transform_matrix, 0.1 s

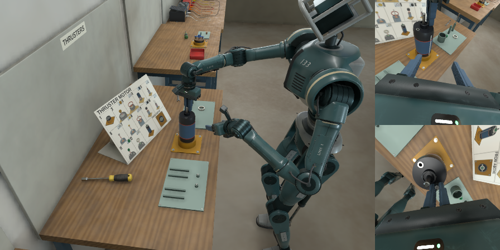R 583 -63 204, 1 0 -100, 89 -45 1, 9. L 446 77 215, 44 -75 -50, -87 -50 -1, 75. Base. Camera 489 1115 990, 7 -80 -60, -100 -8 0
right matrix: 0.449 0.894 0.010 0.583 0.894 -0.449 0.000 -0.063 0.005 0.009 -1.000 0.204; gripper: 0.009
left matrix: 0.245 -0.865 0.437 0.446 -0.432 -0.501 -0.750 0.077 0.868 -0.005 -0.496 0.215; gripper: 0.075
base: 0.000 0.000 0.000

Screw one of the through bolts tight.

right matrix: 0.362 0.932 0.001 0.583 0.932 -0.362 0.000 -0.064 0.000 0.001 -1.000 0.204; gripper: 0.014
left matrix: 0.244 -0.865 0.438 0.445 -0.432 -0.501 -0.750 0.077 0.868 -0.006 -0.496 0.215
